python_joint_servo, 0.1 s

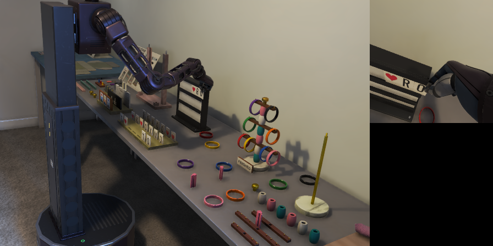R joints 26 29 -21 92 33 -61 35, 577 -168 218, 10 37 -92, 99 -14 6, 0, tips 12 33 105, 14 45 106, 6 38 55, -8 34 49, -18 34 45. Torso joints 784. Base. Camera -499 -1739 738, 49 80 -35, 86 -51 6
arm.servo_j([0.447, 0.499, -0.361, 1.606, 0.578, -1.066, 0.612])
arm.gripper.move(0.000)
arm.move_thumb(0.012, 0.033, 0.105)
arm.move_index(0.014, 0.045, 0.106)
arm.move_middle(0.006, 0.038, 0.055)
arm.move_ring(-0.008, 0.034, 0.049)
arm.move_little(-0.018, 0.034, 0.045)
torso.move(0.784)
base.move(0.000, 0.000, 0.000)

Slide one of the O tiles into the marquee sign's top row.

arm.servo_j([0.447, 0.499, -0.360, 1.605, 0.579, -1.065, 0.611])
arm.move_thumb(0.014, 0.041, 0.103)
arm.move_index(0.015, 0.038, 0.103)
arm.move_ring(-0.008, 0.035, 0.049)
